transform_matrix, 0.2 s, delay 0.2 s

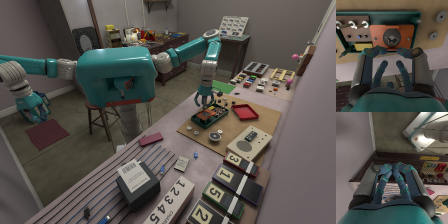R 369 -318 177, 0 1 -100, 3 100 1, 5, tips 0 -9 124, 9 0 124, 0 9 123, -9 0 123. L 311 453 100, 0 -1 -100, 96 -27 1, 32, tips 0 23 123, 23 0 123, 0 -23 123, -23 0 123. Base. Camera 984 138 598, -79 13 -60, 18 98 -2
right matrix: -1.000 0.027 0.001 0.369 0.027 1.000 0.005 -0.318 0.000 0.005 -1.000 0.177; gripper: 0.005; thumb: 0.000 -0.009 0.124; index: 0.009 0.000 0.124; middle: 0.000 0.009 0.123; ring: -0.009 0.000 0.123
left matrix: 0.274 0.962 0.004 0.311 0.962 -0.274 -0.012 0.453 -0.010 0.007 -1.000 0.100; gripper: 0.032; thumb: 0.000 0.023 0.123; index: 0.023 0.000 0.123; middle: 0.000 -0.023 0.123; ring: -0.023 0.000 0.123
base: 0.000 0.000 0.000

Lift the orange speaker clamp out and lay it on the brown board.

right gripper: 0.004; thumb: 0.000 -0.009 0.123; index: 0.010 0.000 0.123
left matrix: 0.273 0.962 0.004 0.311 0.962 -0.273 -0.011 0.452 -0.010 0.007 -1.000 0.089; gripper: 0.023; thumb: 0.000 0.018 0.123; index: 0.018 0.000 0.123; middle: 0.000 -0.019 0.123; ring: -0.018 0.000 0.123
